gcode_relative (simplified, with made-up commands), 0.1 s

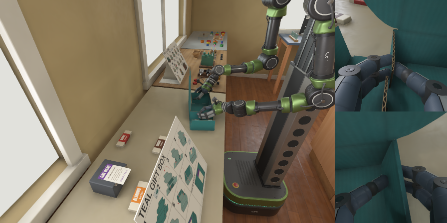R 498 -105 899, 62 -8 -78, -3 -100 8, 11, tips 0 -11 141, 12 17 144, -12 17 144. L 473 103 903, 92 7 -40, 8 -100 1, 0, tips 0 8 144, 12 -5 146, -12 -5 145. Base. Camera 558 1027 1554, 10 -82 -57, -99 -10 -3

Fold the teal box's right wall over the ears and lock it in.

T1 G91 G1 X-0.2 Y-1.4 Z-2.2 A0.2 B0.0 C0.2 S0.0
T1 M100 (index) 0.0 1.1 0.7
T1 M100 (middle) 0.0 1.3 0.5
